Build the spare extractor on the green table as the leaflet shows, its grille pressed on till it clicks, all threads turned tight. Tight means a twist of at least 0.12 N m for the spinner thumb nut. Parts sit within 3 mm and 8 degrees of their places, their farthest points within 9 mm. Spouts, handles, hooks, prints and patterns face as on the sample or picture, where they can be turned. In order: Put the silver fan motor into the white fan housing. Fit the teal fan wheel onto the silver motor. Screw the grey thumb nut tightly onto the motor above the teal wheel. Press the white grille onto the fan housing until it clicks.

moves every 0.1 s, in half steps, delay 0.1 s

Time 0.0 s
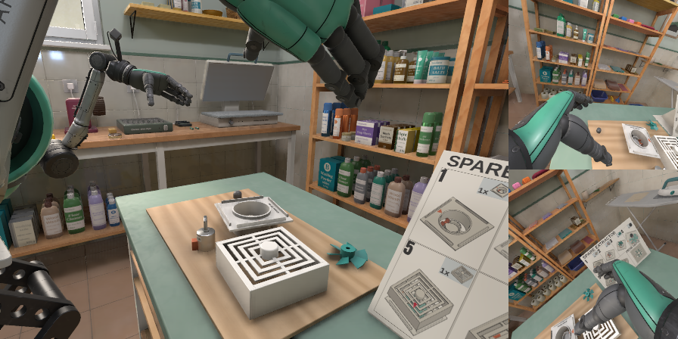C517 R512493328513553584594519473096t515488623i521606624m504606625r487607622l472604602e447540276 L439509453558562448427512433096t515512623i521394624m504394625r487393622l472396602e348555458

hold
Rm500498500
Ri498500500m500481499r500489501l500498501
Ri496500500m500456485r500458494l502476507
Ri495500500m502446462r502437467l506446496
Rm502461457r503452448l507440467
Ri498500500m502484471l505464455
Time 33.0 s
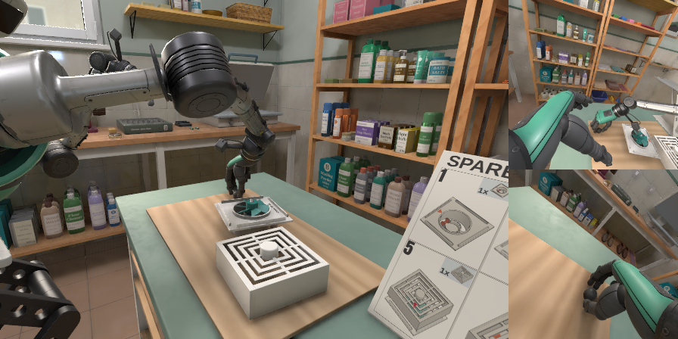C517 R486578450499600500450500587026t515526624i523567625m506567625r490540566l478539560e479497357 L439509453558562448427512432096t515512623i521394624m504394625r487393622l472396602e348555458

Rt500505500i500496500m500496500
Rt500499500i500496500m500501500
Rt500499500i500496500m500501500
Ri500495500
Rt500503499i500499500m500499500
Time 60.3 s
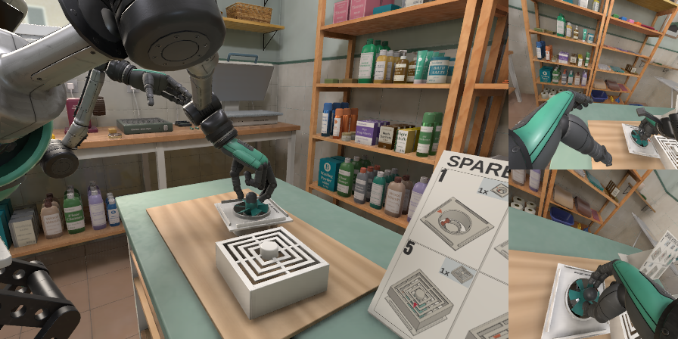C517 R498560401500600500600500503034t515522624i524571625m506571625r490541564l478539558e478483319 L439509453558562448427512433096t515512623i521394624m504394625r487393622l472396602e348555458

R500498500500390498500r500500501
R500500500502396499500
R500500500502404500500
R500500500501408502500
R500500498500412500500
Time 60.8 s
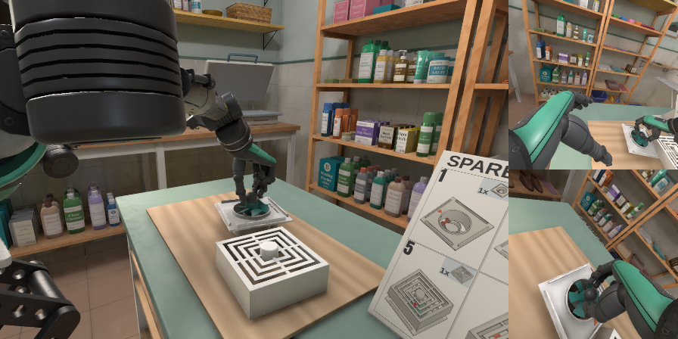C517 R497560401500600499556500583034t515522624i523571625m506571625r490540566l478539559e474499297 L439509453558562448427512433096t515512623i521394624m504394625r487393622l472396602e348555458

R500500498500412500500
R500500498500412500500
R502498499500408500500t500504500i500495500m500495500e519488540
R501500496500400500500
R499500498502390500500t500504500i500495500m500495500
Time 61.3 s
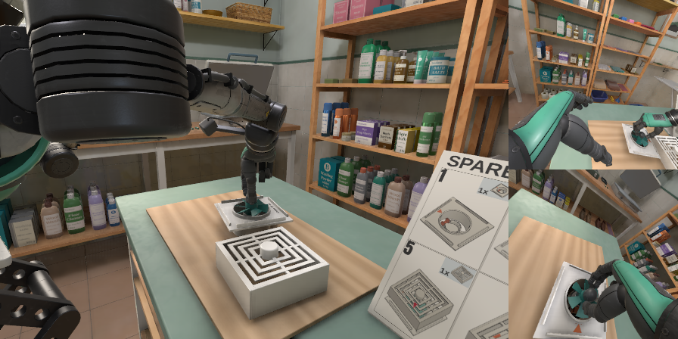C517 R497560401500600499481501598032t515523624i523570625m506570625r490540566l478539559e476498301 L439509453558562448427512432096t515512623i521394624m504394625r487393622l472396602e348555458

R498496500502386500500t500503500i500495500m500495500
R498498500502394500500t500503500i500495500m500495500
R498498500500416500500t499500500i500495500m500497500
R498500500500444500500t499499500i500495500m500500499
R500500500500472500500t499499500i500495500
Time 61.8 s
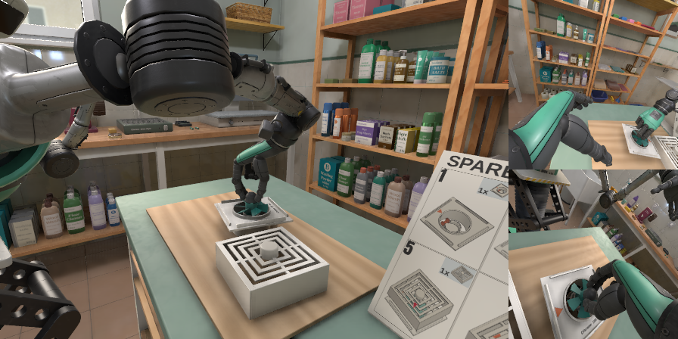C517 R497560401500600501412500547021t516526624i524561625m506563626r490540566l478539559e481494321 L440509454558562448427512432096t515512623i521394624m504394625r487393622l472396602e348555458

Ri500494500m500501500
Rt500506499i500498499m500498500
R500500498498504500500t500513497i499496498m500494498r500500498l501500498
R500500500498508500500t500514497r500500497
R500502500500518500500i499494498m499494498r500500497l501501497
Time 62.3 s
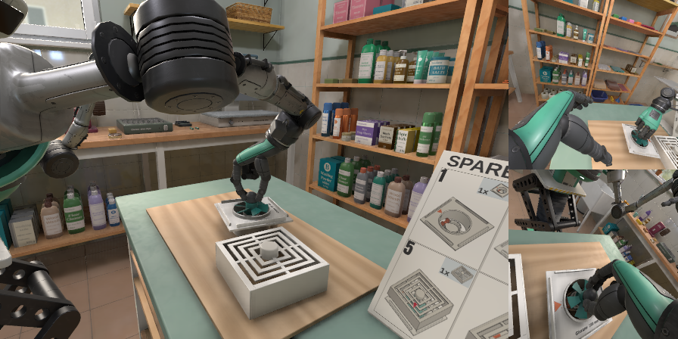C517 R497560401500600500407500537018t516527624i524558626m507562625r490540565l478539559e482493325 L439509453558562448427512432096t515512623i521394624m504394625r487393622l472396602e348555458

R500508500500530500500t501514496i498493497m499493497r500500497
R500512500500550500500t502517495i498492497m499492497r500500497l501500498
R500512500500580500500t502519494i498491496m500491496r500500497l500500498
R502512500500604500500t502521493i498490496m500490496r500500497l500500498
R502512500500610500500t501523492i498488496m500490496r500501497l500500498
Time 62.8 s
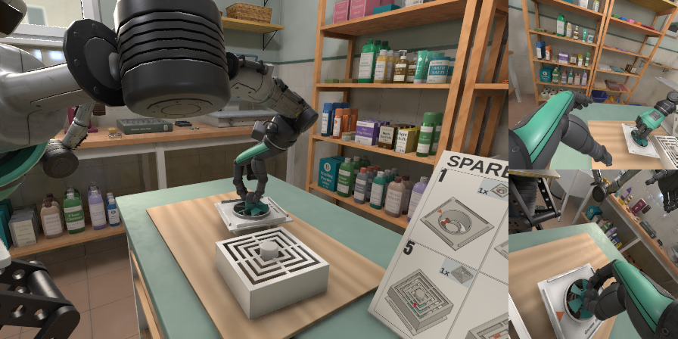C517 R497560401500600500426500567016t516528624i523558625m506561624r490540561l479540555e480495315 L439509453558562448427512433096t515512623i521394624m504394625r487393622l472396602e348555458

R502514500500604502500l500501498
R501514502500596502500r500501498l500501498
R501514502500590502500i498488495r500501498
R502516500500584500500
R502516500500578500500
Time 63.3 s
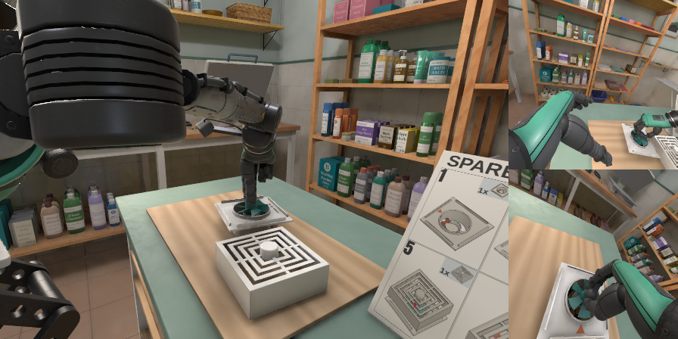C517 R497561401500600500505500600016t516528624i524557625m507561624r490541557l478541552e475500298 L439509453558562448427512433096t515512623i521394624m504394625r487393622l472396602e348555458

R502514500500570500500i498490496r499502499l500501499
R502514499500560502500
R502514499500542502500
hold
hold
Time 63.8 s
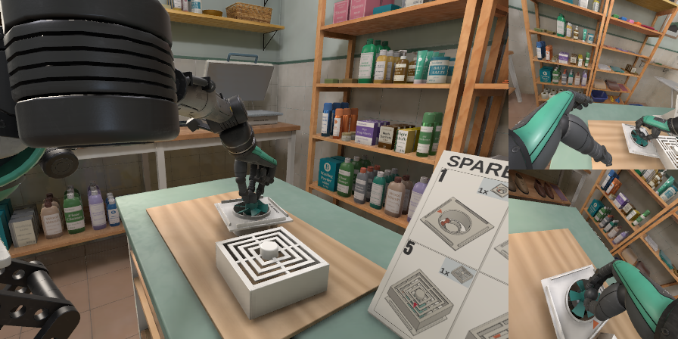C517 R497561402500600501557499582016t515528624i524556625m507561624r490543556l478542551e474498297 L439509453558562448427512432096t515512623i521394624m504394625r487393622l472396602e348555458

hold
R500514498498528500500
R500514498498556501500
R502516499500576502500t503524492
R502516499500582502500
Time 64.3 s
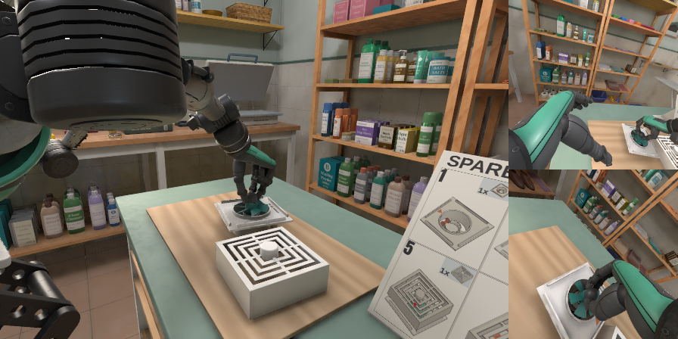C517 R497561402500600500572500570016t515528623i524557625m507561624r490543556l478542551e475494301 L439509453558562448427512432096t515512623i521394624m504394625r487393622l472396602e348555458

R500516498500574502500
R500516498498558501500
R500516498498534501500
hold
hold
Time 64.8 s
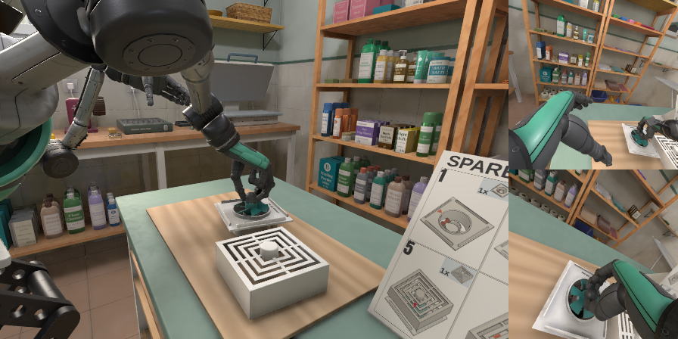C517 R498561402500600501597499523015t515529623i524556625m507561624r490543556l478542551e477483315 L439509453558562448427512432096t515512623i521394624m504394625r487393622l472396602e348555458

hold
R499516498498514501500
R499516496498528501500
R500516498500536502500t504523492
R499516498500538502500
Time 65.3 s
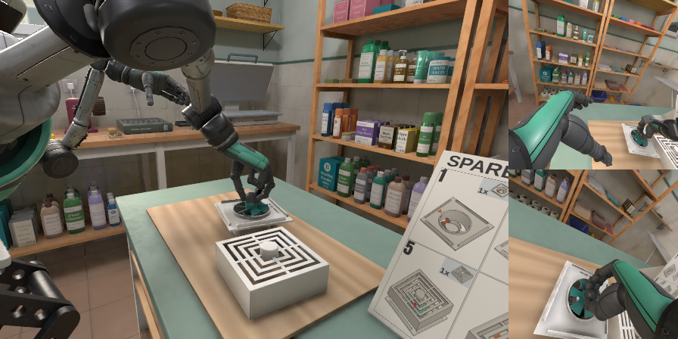C517 R498561401501600501599499513015t515529623i524557625m507562624r490543556l478542551e477482318 L439509453558562448427512432096t515512623i521394624m504394625r487393622l472396602e348555458

R499516496500536502500
R499516498498528501500
R499516498498516501500
hold
hold
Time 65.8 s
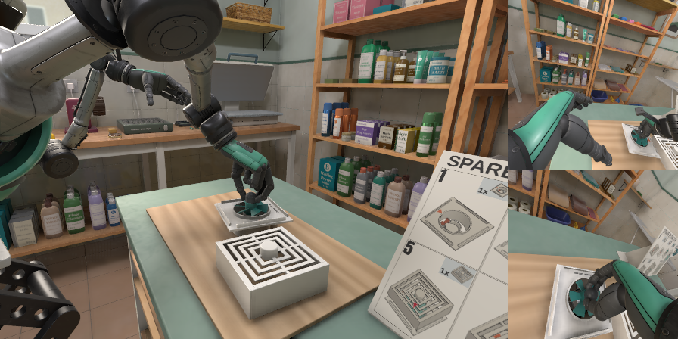C517 R498561401501600501599499487015t516529623i524557625m507562624r490543556l478542551e477479325 L439509453558562448427512432096t515512623i521394624m504394625r487393622l472396602e348555458

R499516498500514502500
R499516498500528502500
R499516498497536503500i497488495
R500516498497538503500
R499516498500536502500
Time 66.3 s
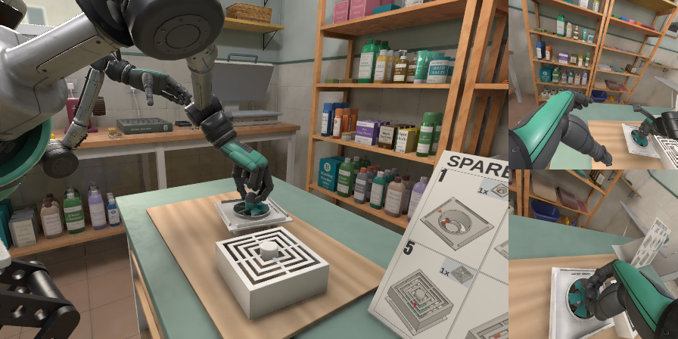C517 R498561401501600501596500472015t517529623i524557625m507562624r490543556l478542551e477478330 L439509453558562448427512432096t515512623i521394624m504394625r487393622l472396602e348555458

R499516498500528502500
R499516498498516501500
hold
R499516498500502502500
hold
